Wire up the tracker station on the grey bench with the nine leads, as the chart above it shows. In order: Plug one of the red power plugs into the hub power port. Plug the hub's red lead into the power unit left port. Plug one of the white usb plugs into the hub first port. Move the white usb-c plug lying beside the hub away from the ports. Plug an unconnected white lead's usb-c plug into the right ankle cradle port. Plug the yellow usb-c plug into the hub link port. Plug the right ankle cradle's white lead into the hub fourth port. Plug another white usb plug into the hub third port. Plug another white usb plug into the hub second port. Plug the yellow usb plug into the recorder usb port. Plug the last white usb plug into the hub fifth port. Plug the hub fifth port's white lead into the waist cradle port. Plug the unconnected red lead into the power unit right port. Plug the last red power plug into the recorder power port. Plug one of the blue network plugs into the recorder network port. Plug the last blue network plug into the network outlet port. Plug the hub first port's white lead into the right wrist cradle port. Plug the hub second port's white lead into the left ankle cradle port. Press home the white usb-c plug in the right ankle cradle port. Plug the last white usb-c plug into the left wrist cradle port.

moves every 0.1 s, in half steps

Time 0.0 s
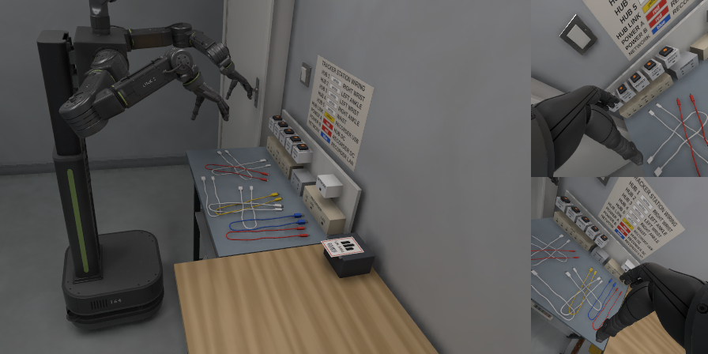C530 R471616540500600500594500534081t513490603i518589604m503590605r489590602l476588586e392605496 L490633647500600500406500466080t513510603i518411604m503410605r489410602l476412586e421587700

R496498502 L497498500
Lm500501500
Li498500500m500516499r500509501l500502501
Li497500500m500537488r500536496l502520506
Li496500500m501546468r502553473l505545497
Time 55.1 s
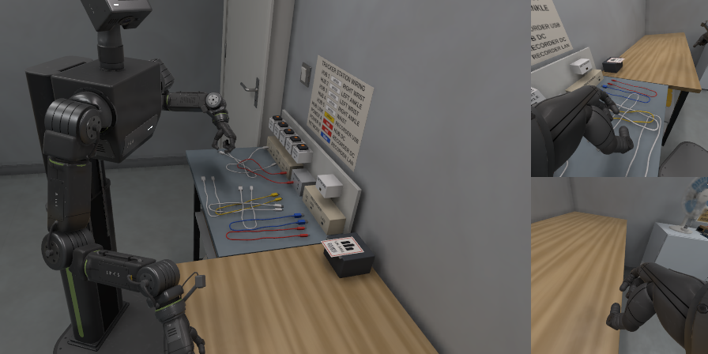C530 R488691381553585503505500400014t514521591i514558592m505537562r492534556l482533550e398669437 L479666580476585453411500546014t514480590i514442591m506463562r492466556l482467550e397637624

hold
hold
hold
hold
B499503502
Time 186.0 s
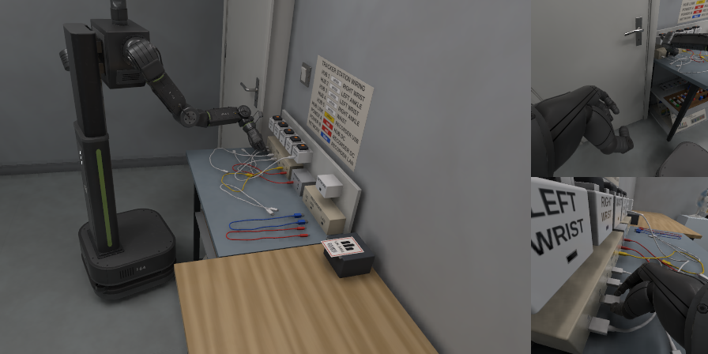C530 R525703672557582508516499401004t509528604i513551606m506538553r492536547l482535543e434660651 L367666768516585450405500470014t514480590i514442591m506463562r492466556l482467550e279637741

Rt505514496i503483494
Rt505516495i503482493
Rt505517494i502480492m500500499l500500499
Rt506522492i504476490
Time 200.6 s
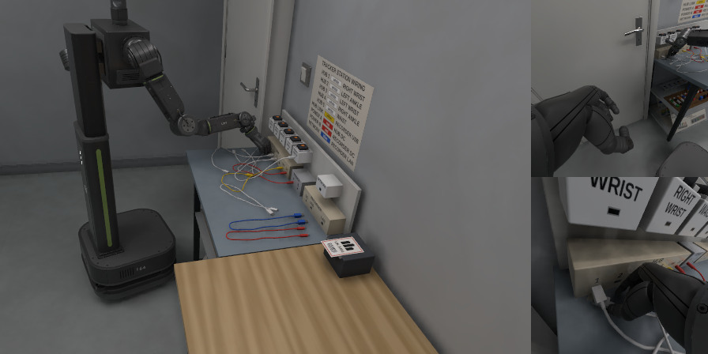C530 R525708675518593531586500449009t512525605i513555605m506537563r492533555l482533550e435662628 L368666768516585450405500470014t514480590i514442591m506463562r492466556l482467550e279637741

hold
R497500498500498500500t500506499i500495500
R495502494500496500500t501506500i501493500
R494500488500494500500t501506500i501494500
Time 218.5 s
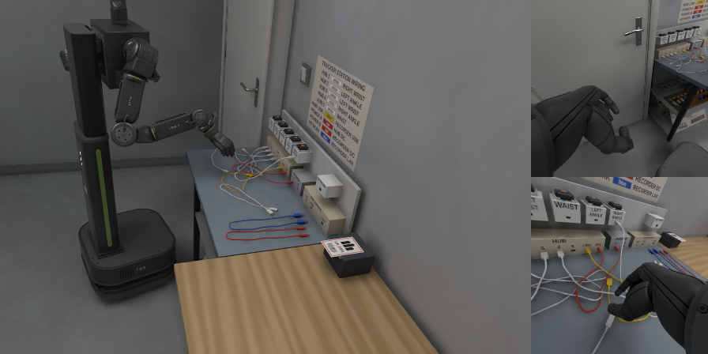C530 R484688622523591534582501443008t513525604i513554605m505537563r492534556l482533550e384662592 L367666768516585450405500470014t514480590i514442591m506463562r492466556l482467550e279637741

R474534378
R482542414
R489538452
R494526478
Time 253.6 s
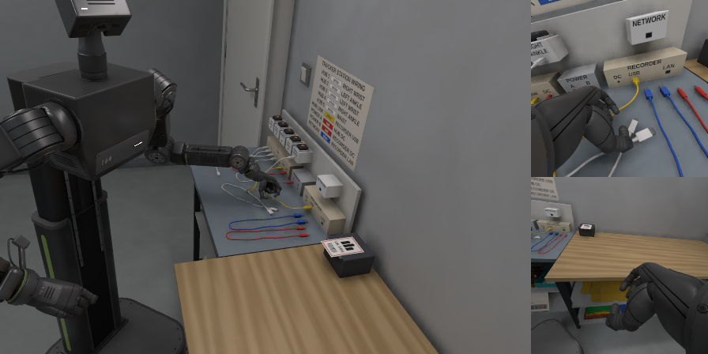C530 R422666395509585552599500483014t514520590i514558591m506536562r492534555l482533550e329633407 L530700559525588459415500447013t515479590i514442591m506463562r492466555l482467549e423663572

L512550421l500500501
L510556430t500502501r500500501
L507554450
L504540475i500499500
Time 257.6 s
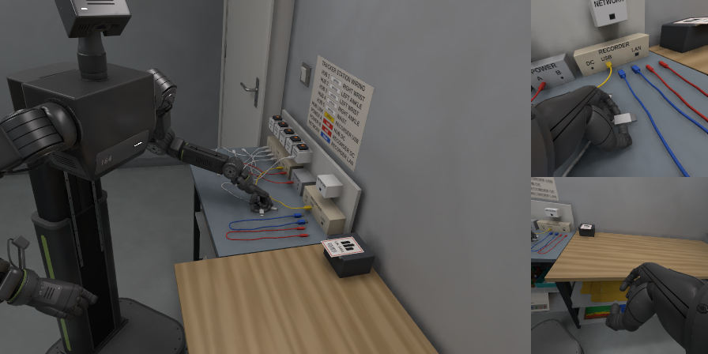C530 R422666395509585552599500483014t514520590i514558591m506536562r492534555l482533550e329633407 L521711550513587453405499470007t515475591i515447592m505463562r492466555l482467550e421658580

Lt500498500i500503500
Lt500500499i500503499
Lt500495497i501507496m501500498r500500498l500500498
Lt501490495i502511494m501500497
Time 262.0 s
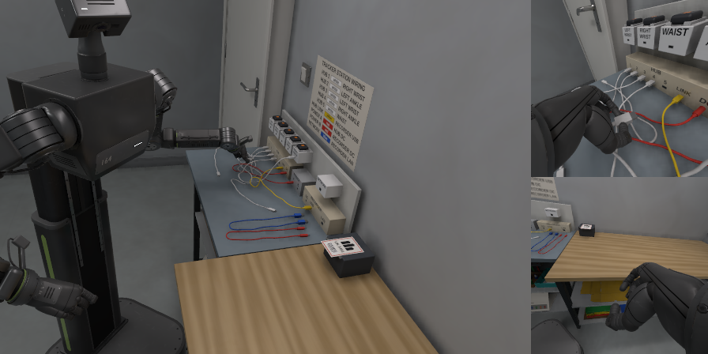C530 R422666395509585552599500483014t514520590i514558591m506536562r492534555l482533550e329633407 L505695623550586505510500401005t516474591i515450592m506462552r491464546l481464542e412655580

hold
Lm500500501r500500501
hold
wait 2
L505502504
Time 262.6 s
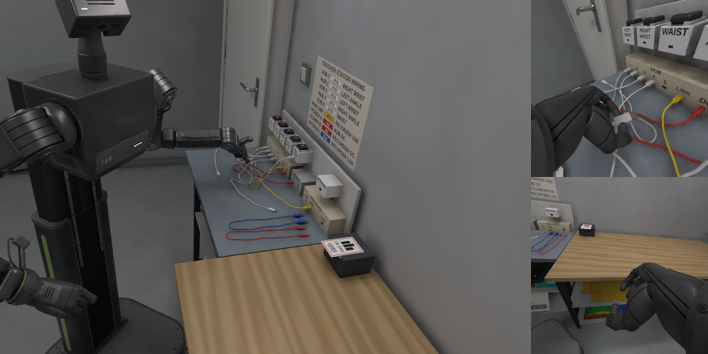C530 R422666395509585552599500483014t514520590i514558591m506536562r492534555l482533550e329633407 L505695623550586505510500401006t516474591i515450592m506462552r491463547l481464542e412655580

L510506510500498500500
L524512525500496500500
L536522542500492500500
L556532562500484500500e582506514
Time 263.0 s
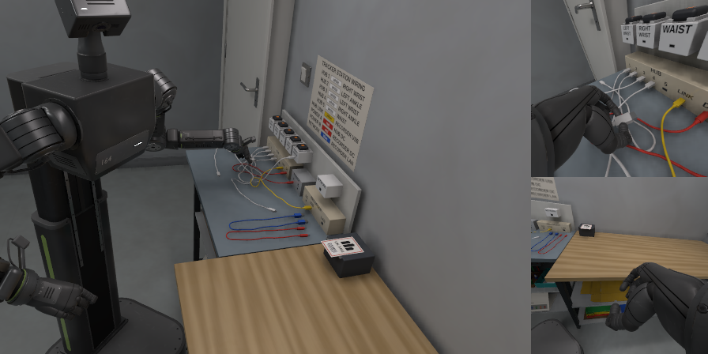C530 R422666395509585552599500483014t514520590i514558591m506536562r492534555l482533550e329633407 L508697626550586505512499401006t516474591i515450592m506462552r491463547l481464542e416656581

L572540577500478500500t500487494i502512493e609504514
L586546579500474500500t500485492i503514491e633502510
L595550574500474500500t501483491i503516490e646496502
L594544558502478501500t501481489i503518487
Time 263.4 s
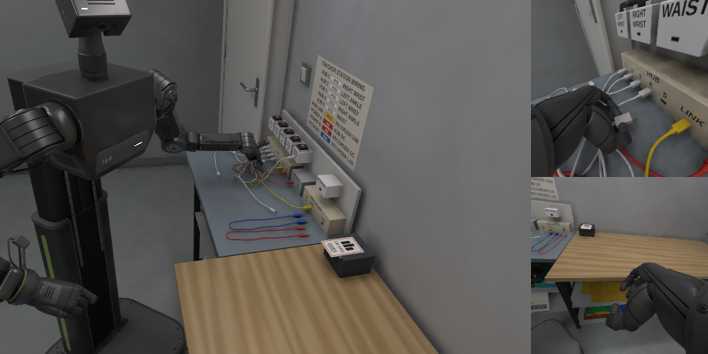C530 R422666395509585552599500483014t514520590i514558591m506536562r492534555l482533550e329633407 L520704637549587511523499403006t515474591i516450592m506462552r491463547l481464542e434657583

L586536542503484500500t502479488i504520486
L564522528t502477486i504521484
L541510516500494500500
L521504508t502477485
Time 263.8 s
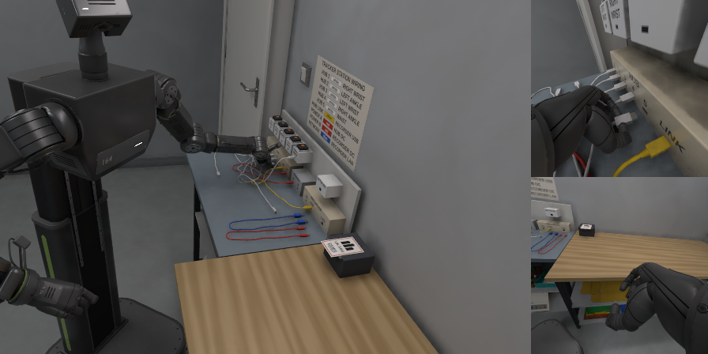C530 R422666395509585552599500483014t514520590i514558591m506536562r492534555l482533550e329633407 L531709643548587515530500405005t516474591i516450592m506462552r491463547l481464542e451654582

Lt502477486i504521485
Lt501482490i503517489m500500499r500500499
Lt500487493i502513493
Lt500487494
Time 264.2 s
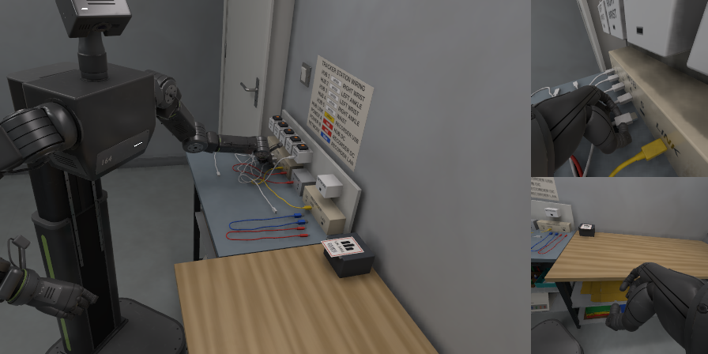C530 R422666395509585552599500483014t514520590i514558591m506536562r492534555l482533550e329633407 L532709644548587515531499405005t515474591i515450592m506462552r491464546l481464542e453654582

hold
Lm500500501
hold
hold
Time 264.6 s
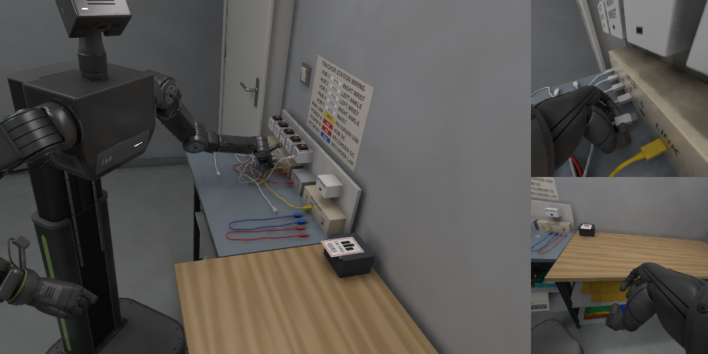C530 R422666395509585552599500483014t514520590i514558591m506536562r492534555l482533550e329633407 L533709644548587515531499405006t515474591i515450593m506462552r491464546l481464542e453654582

hold
hold
hold
hold
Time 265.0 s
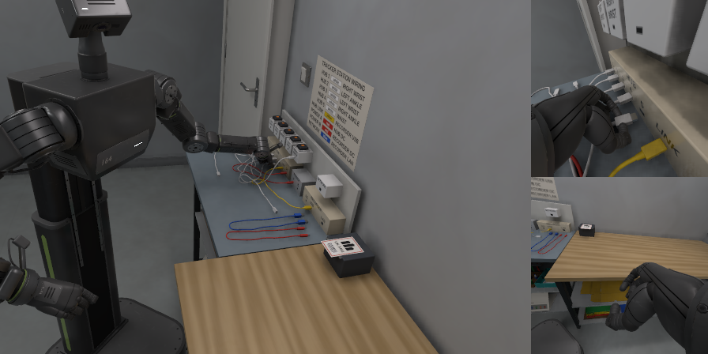C530 R422666395509585552599500483014t514520590i514558591m506536562r492534555l482533550e329633407 L533709644548587515531499405006t515474591i515450593m506461552r491464546l481464542e453654582

hold
hold
hold
hold
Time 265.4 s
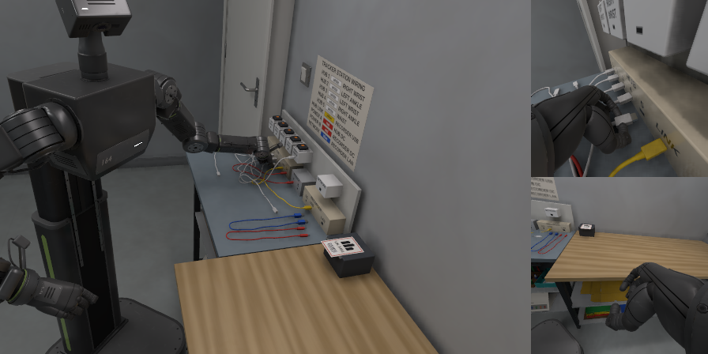C530 R422666395509585552599500483014t514520590i514558591m506536562r492534555l482533550e329633407 L533709644548587515531499405006t515474591i515450593m506461552r491464546l481464542e453654582

hold
hold
hold
hold
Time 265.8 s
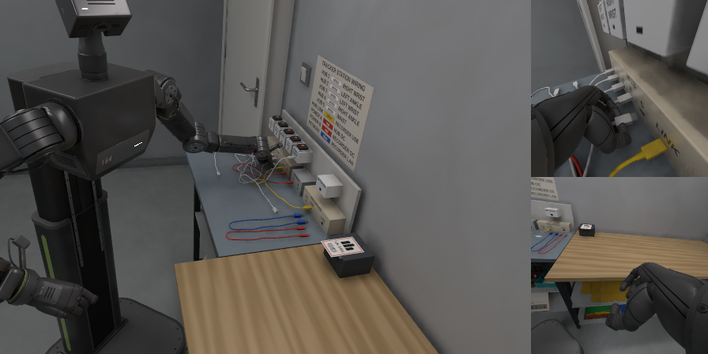C530 R422666395509585552599500483014t514520590i514558591m506536562r492534555l482533550e329633407 L533709644548587515531499405006t515474591i515450593m506461552r491464546l481464542e453654582

hold
hold
hold
hold
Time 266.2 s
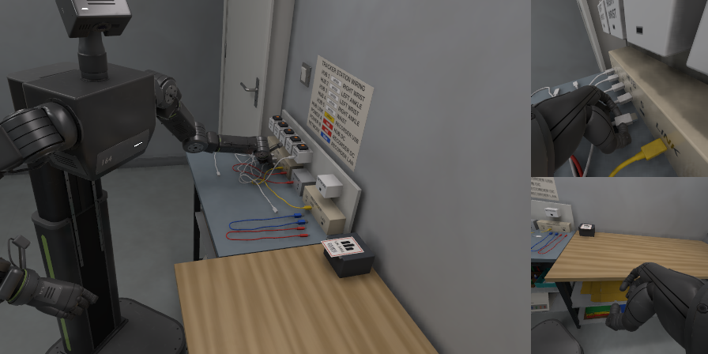C530 R422666395509585552599500483014t514520590i514558591m506536562r492534555l482533550e329633407 L533709644548587515531499405006t515474591i515450593m506461552r491464546l481464542e453654582

hold
hold
hold
hold
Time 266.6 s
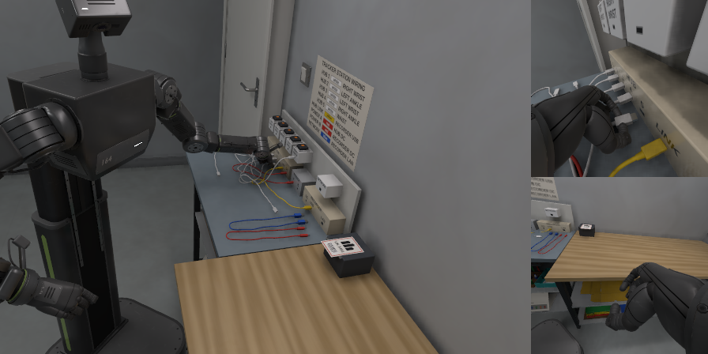C530 R422666395509585552599500483014t514520590i514558591m506536562r492534555l482533550e329633407 L533709644548587515531499405006t515474591i515450593m506461552r491464546l481464542e453654582

hold
hold
hold
hold
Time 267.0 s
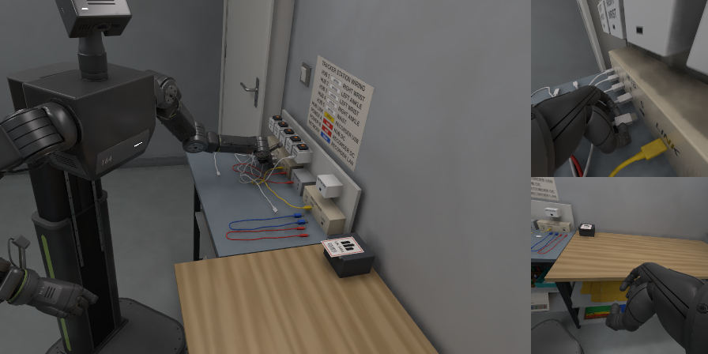C530 R422666395509585552599500483014t514520590i514558591m506536562r492534555l482533550e329633407 L533709644548587515531499405006t515474591i515450593m506461552r491464546l481464542e453654582

hold
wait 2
L502492497500492500500
L505488496500486500500
L510488497500486500500
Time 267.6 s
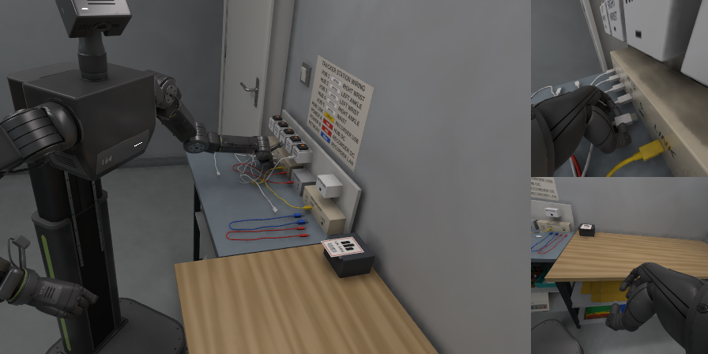C530 R422666395509585552599500483014t514520590i514558591m506536562r492534555l482533550e329633407 L533708643547587517534499406006t515474591i515450593m506461552r491464546l481464542e454654581

L512492501
L510496503
L510498503
L510498503
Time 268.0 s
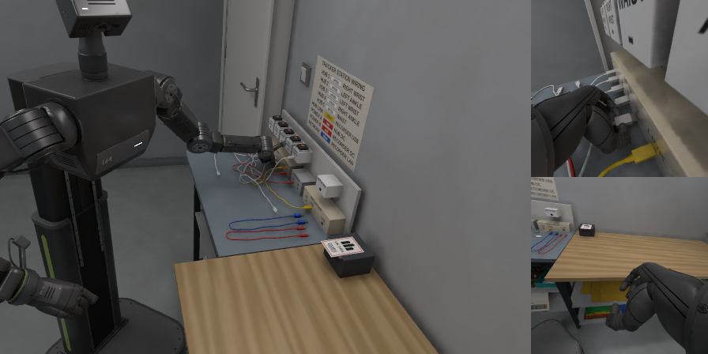C530 R422666395509585552599500483014t514520590i514558591m506536562r492534555l482533550e329633407 L535707644547587518537499407006t515474591i515450593m506461552r491464546l481464542e457653581

L509498504
L508498503
L506498502t502486493m500501500
Lt502483491i503515490
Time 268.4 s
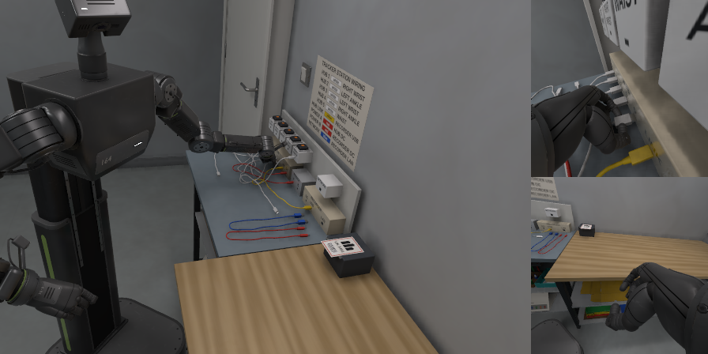C530 R422666395509585552599500483014t514520590i514558591m506536562r492534555l482533550e329633407 L535707644546587518537499407005t514474591i515450593m506462553r491464546l481464542e458652580

Lt503481490i504517489
Lt503479488i504519486
Lt504477486i505521484
Lt504475484i505523482
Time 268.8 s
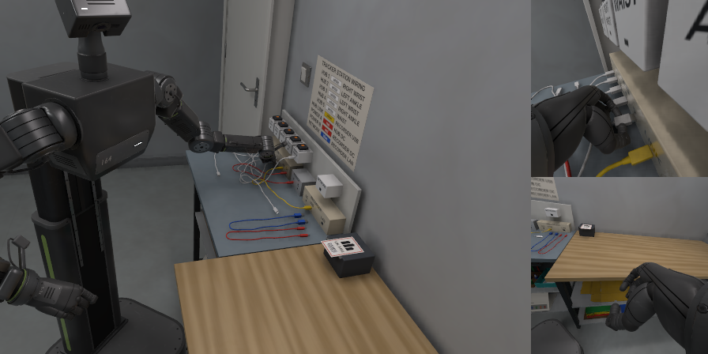C530 R422666395509585552599500483014t514520590i514558591m506536562r492534555l482533550e329633407 L536707644547587518537499407005t514474591i515450593m506462553r491464546l481464542e459652580

hold
hold
L506498499502494494500t505473481i506525479
L508498499504488488500t505472479i506526477
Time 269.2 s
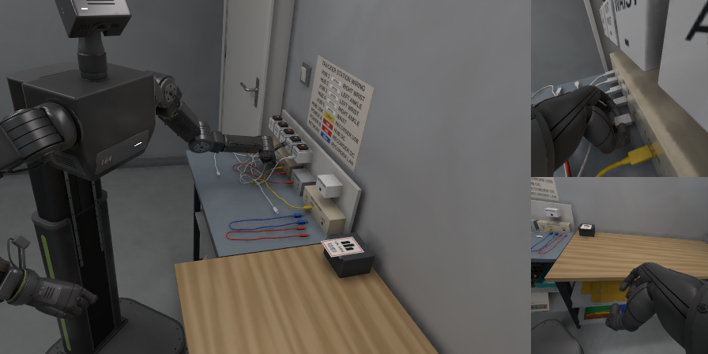C530 R422666395509585552599500483014t514520590i514558591m506536562r492534555l482533550e329633407 L536707644547586518538499407005t514474591i515450593m506462552r491464546l481464542e459652580

L513498500506484482500t505471478
L517498500508484479500i507527476
L519498502511484476500t506472479
L522500501512484474500i507528475
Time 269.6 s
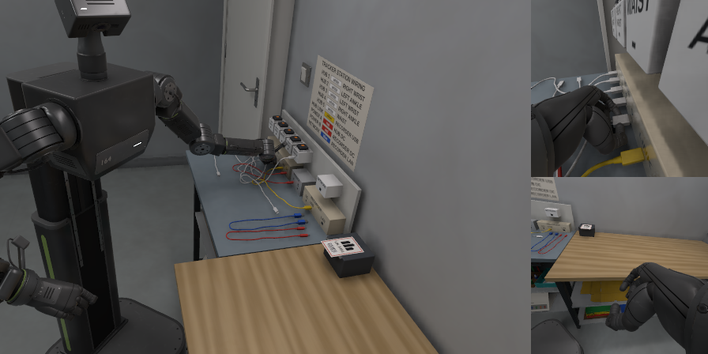C530 R422666395509585552599500483014t514520590i514558591m506536562r492534555l482533550e329633407 L537707644553581526545499411004t511472590i515449593m506462552r491464546l481464542e460654578

L522500504508486479500
L524498505505490486500
hold
L518498506
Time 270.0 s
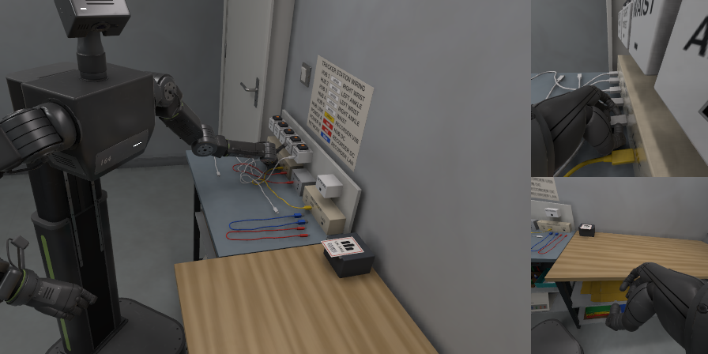C530 R422666395509585552599500483014t514520590i514558591m506536562r492534555l482533550e329633407 L539707644558575532551498414003t509471589i515448593m506462552r491464546l481464542e462654576

hold
hold
hold
hold
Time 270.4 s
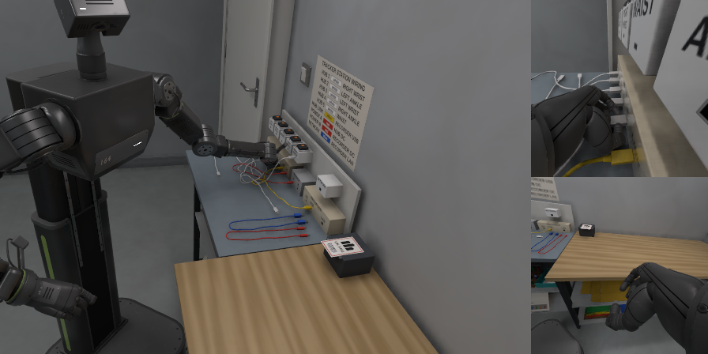C530 R422666395509585552599500483014t514520590i514558591m506536562r492534555l482533550e329633407 L539707644558575532551498414003t509471589i515448593m506462552r491464546l481464542e463653576

L505498504500508500500
L498500503500518500500
L494500501500522500500
L494500501501520498500
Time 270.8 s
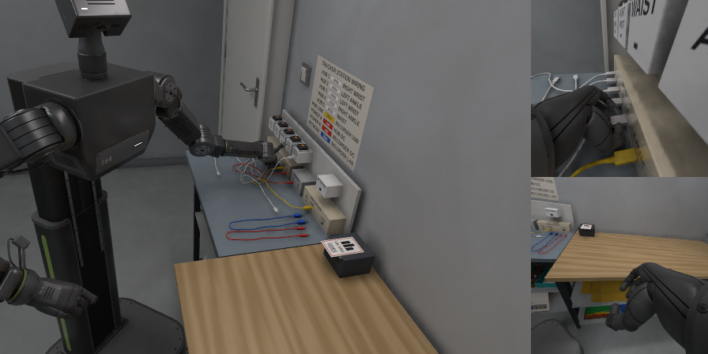C530 R422666395509585552599500483014t514520590i514558591m506536562r492534555l482533550e329633407 L539707644560575528544498410003t510471590i515448593m506462552r491464546l481464542e459654577

L494498501501514498500
hold
hold
hold
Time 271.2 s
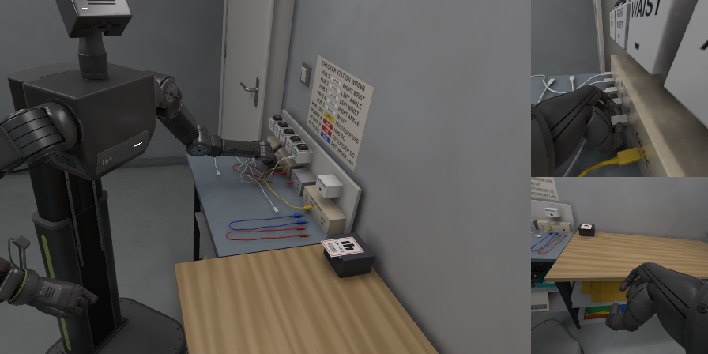C530 R422666395509585552599500483014t514520590i514558591m506536562r492534555l482533550e329633407 L539707644562574525540498408003t511471590i515448593m506462552r491464546l481464542e456655578

Lt507477484i506527479
Lt507481488i505524484m500499499r500499499l500500499
Lt506485492i504520488
L498500499t505486493i503517489
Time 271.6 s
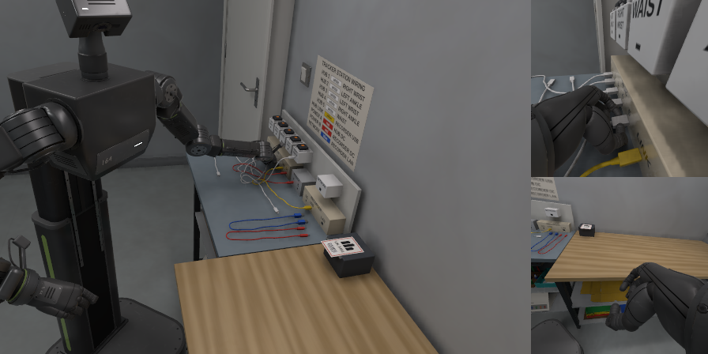C530 R422666395509585552599500483014t514520590i514558591m506536562r492534555l482533550e329633407 L538707645562574525540498408004t511473591i515449594m506462552r491463546l481464541e456655578

L500500500t504492496i502509493m500501503r500502502l501502502
Lt503501500i500498497m500502506r500503505l501503505
Lt502506500i499492498m500501509r500503508l501502507
Lt502507501i499492499m500500507r500501507
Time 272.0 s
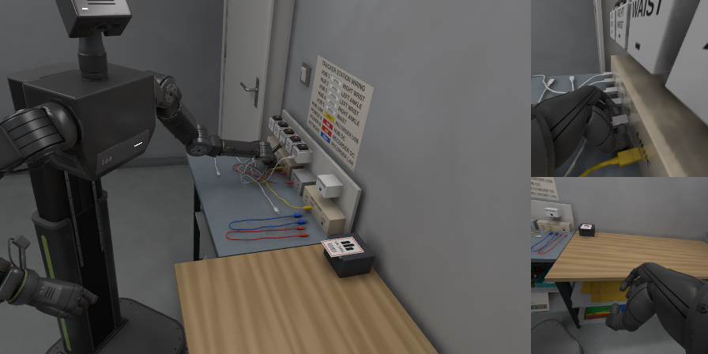C530 R422666395509585552599500483014t514520590i514558591m506536562r492534555l482533550e329633407 L539707644562574525540498408009t514476591i515446591m506463559r492467552l482467547e456655578

Lt501506500i499492500m500500505r500500506
L497500500r500499505l500500502
L496494499i499494501
L485484496499502502500t500504500r500499503
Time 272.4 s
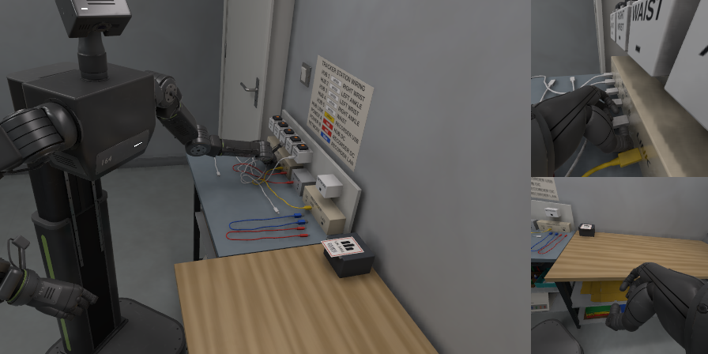C530 R422666395509585552599500483014t514520590i514558591m506536562r492534555l482533550e329633407 L538706644562574526540498408014t515479590i514441591m506463563r492466557l482467550e456655578

L464466491499506502500i498495501e438510516
L440452483499512502500t499500500i499500500r500500499e399510524
L412442474499524502500t500492498i501508498m500500498r500500497l500500499
L391440468500538503500t499499500i500501500m499500500r500501498l501500500
